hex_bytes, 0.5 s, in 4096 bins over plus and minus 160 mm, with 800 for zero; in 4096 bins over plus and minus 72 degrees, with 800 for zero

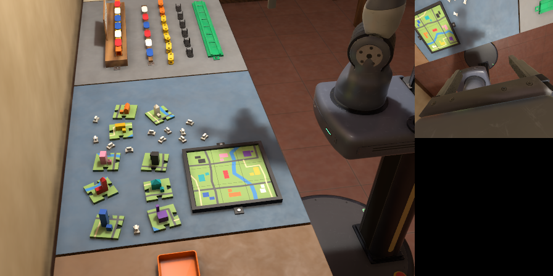R 156 526 1227, 0 100 0, -15 0 99, 110. Base. Camera 1768, 0 64 76, 100 1 0

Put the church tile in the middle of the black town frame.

82680480A8007FD800000D6A74193D
